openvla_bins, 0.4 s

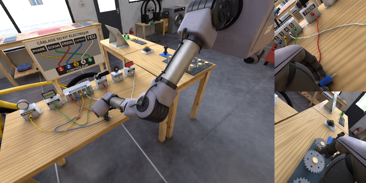R 488 -356 1103, 6 78 62, -58 -48 66, 96, tips 15 -12 123, 26 106 124, 5 106 125, -16 106 122, -40 102 103. L -206 176 849, 10 77 63, 47 52 -71, 21, tips 15 -28 124, 22 -65 125, 5 -65 125, -11 -40 66, -27 -37 59. Base. Camera 672, -7 -77 -63

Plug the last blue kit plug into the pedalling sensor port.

128 128 128 128 128 128 255 128 128 128 128 128 128 128 128 128 128 128 128 128 128 128 128 128 127 128 128 128 32 129 123 128 128 132 128 128 133 128 128 128 128 128 128 128 128 128 128
